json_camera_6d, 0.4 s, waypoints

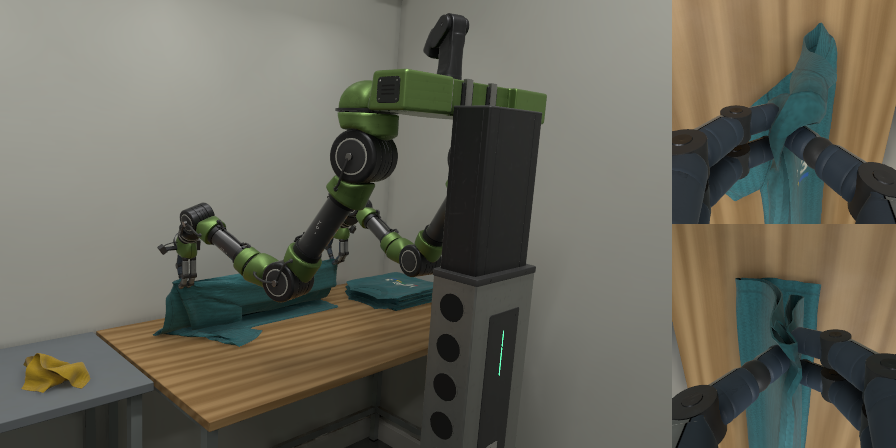R -9 133 2092, -17 95 26, 74 30 -61, 0, tips 0 -4 145, 12 12 146, -12 12 146. L -457 175 1682, -14 95 28, -56 -31 77, 0, tips 0 7 145, 12 -10 147, -12 -10 146. Base. Camera 1449, 5 -99 -16
{"right": {"position": [-0.009, 0.133, 2.092], "rotation": [0.654, -0.087, 0.752, 0.738, 0.295, -0.607], "gripper": 0.000, "thumb": [0.000, -0.004, 0.145], "index": [0.012, 0.012, 0.146], "middle": [-0.012, 0.012, 0.146]}, "left": {"position": [-0.457, 0.175, 1.682], "rotation": [-0.815, 0.050, -0.577, -0.562, -0.308, 0.768], "gripper": 0.000, "thumb": [0.000, 0.007, 0.145], "index": [0.012, -0.010, 0.147], "middle": [-0.012, -0.010, 0.146]}, "base": [0.000, 0.000, 0.000]}

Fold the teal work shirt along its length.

{"right": {"position": [0.012, 0.156, 2.073], "rotation": [0.654, -0.088, 0.752, 0.742, 0.267, -0.614], "gripper": 0.000, "thumb": [0.000, 0.027, 0.124], "index": [0.012, -0.013, 0.134], "middle": [-0.012, -0.013, 0.134]}, "left": {"position": [-0.437, 0.198, 1.663], "rotation": [-0.815, 0.051, -0.577, -0.566, -0.282, 0.775], "gripper": 0.000, "thumb": [0.000, -0.024, 0.125], "index": [0.012, 0.016, 0.133], "middle": [-0.012, 0.013, 0.134]}, "base": [0.000, 0.000, 0.000]}
